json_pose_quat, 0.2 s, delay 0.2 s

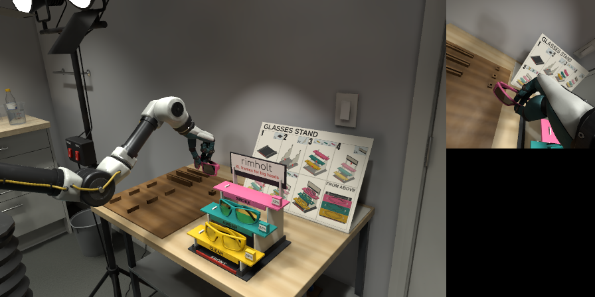R 666 -352 194, 1 3 -100, 93 -38 0, 2, tips 14 38 124, 24 54 125, 6 54 125, -10 42 57, -22 41 52. Base. Camera -175 -1000 582, 79 52 -31, 54 -84 -5
{"arm": {"position": [0.666, -0.352, 0.194], "rotation": [0.007, -0.829, -0.559, -0.013], "gripper": 0.002, "thumb": [0.014, 0.038, 0.124], "index": [0.024, 0.054, 0.125], "middle": [0.006, 0.054, 0.125], "ring": [-0.010, 0.042, 0.057], "little": [-0.022, 0.041, 0.052]}, "base": [0.000, 0.000, 0.000]}

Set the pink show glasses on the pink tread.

{"arm": {"position": [0.592, -0.425, 0.240], "rotation": [-0.003, -0.797, -0.604, 0.013], "gripper": 0.000, "thumb": [0.015, 0.044, 0.122], "index": [0.023, 0.052, 0.124], "middle": [0.006, 0.051, 0.124], "ring": [-0.011, 0.043, 0.057], "little": [-0.021, 0.041, 0.052]}}
